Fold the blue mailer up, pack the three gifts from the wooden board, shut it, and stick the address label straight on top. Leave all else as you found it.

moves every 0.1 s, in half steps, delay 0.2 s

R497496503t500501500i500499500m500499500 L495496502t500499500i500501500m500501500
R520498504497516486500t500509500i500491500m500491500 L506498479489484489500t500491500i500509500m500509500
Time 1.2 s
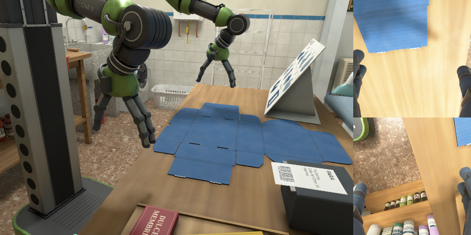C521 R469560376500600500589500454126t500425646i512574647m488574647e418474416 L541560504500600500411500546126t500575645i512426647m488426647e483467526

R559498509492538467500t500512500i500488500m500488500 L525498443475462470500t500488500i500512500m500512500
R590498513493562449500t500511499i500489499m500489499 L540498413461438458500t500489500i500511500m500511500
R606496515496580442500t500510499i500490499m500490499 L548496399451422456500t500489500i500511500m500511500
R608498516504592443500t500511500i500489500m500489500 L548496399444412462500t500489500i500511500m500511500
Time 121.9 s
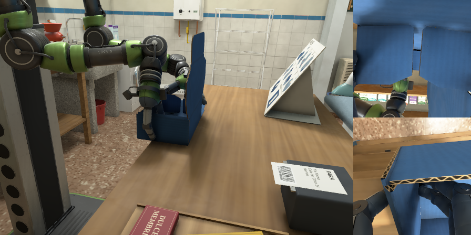C521 R485579417510600497524500597016t500481644i512515645m488514645e398522423 L504570468476542413596498472126t500590636i512421644m488420643e417523527

R499498502t500516494i500490496m500487495
Rt500517494i500490496
Rt500518493i500489496m500486494 Li500537509m500509504
hold
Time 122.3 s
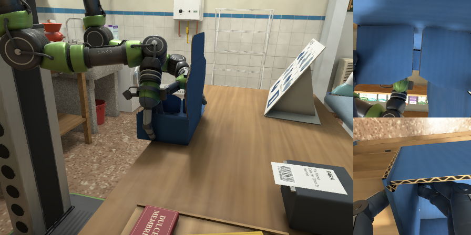C521 R485579417510600497524500597014t500482643i512513645m488513645e398522423 L504570468476542413596498472126t500590636i512421644m488420643e417523527

R499498502501500498500t500518493i500488495m500485493
R499496502503500497500
R499494497510500496500t500519492i500487494m500484493
R498492495517500496500
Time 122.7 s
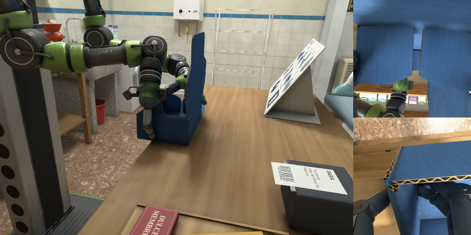C521 R484579417510599497524500597012t500483643i512513645m488512645e398522423 L504570468476542413596498472126t500589636i512421644m488420643e417523527

R497490490522500494500
R497490490524500495500
R497492492522500494500t500516494i500486494m500482492
R497494497515500495500 Lt500476511i500538509
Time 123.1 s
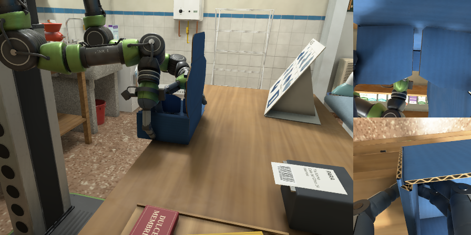C521 R484578416512599505524492597011t500485643i512513645m488513646e396522422 L504570468476542413596498473126t500590636i512421644m488420643e417523527

Rt500514495i500485493m500481491
R498496499
Lm500508503
hold
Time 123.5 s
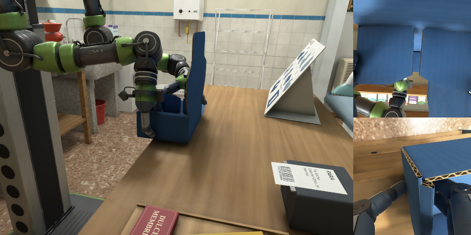C521 R484577415515598515524482595010t500487642i512514645m488513646e394522421 L504570468476542412596498473126t500590636i512421644m488420643e417523527

hold
Rt500508498i500489495m500487494
Rt500503500i500492496m500490495
R498504504488500504500t500500501i500494497m500492496
R501512509466500510500t500500501i500496498m500494497
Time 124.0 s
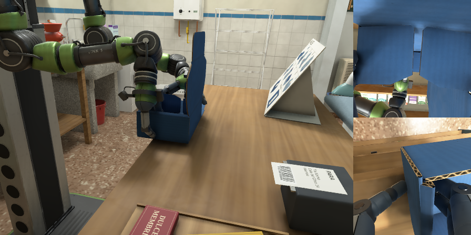C521 R484577415515598515524482595011t500486643i512514645m488514646e394522421 L504570468476542412596498473126t500590636i512422644m488420643e417523527

R502514512461500510500t500507497i500491496m500487494
R501508509474500507500t500517492i500486493m500482491
R498502504494500500500t500519491i500487494m500484492
R497498497510500497500t500520491i500488495m500485493
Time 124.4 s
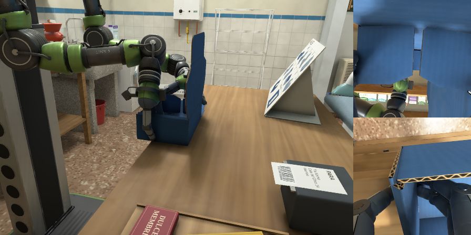C521 R484579416510599498524499597011t500483644i512511644m488511644e397522422 L504570468476542413596498473126t500590636i512422645m488421643e417523527

R498496495519500495500t500519492i500489496 Lt500475511i500539509m500507503
R497494492522500494500
R498494495522500494500i500488495m500484493
R498494495519500495500
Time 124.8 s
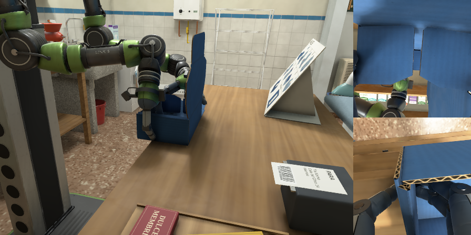C521 R484579416511599503524494597007t500486643i512510644m488510644e397522422 L504570468476542413596498473126t500590636i512422645m488421643e417523527

R499494497515500495500t500516494i500486494m500482492
R498496499
hold
hold
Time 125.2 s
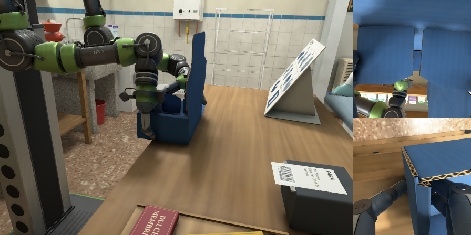C521 R484578415514598514524483596006t500487643i512510644m488510645e394522421 L504570468476542413596498473126t500590636i512422645m488421643e417523527

R499504502488500504500
R498510504474500507500 Lm500506503
R500514506467500508500
R500514506468500509500
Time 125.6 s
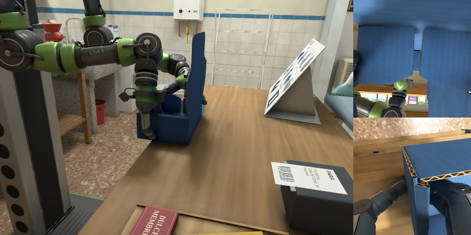C521 R484578415514599510524487596006t500487643i512510644m488510645e394522421 L504570468476542413596498473126t500590636i512422645m488421643e417523527

R498510504
R497504501
R498502499500500500500
hold
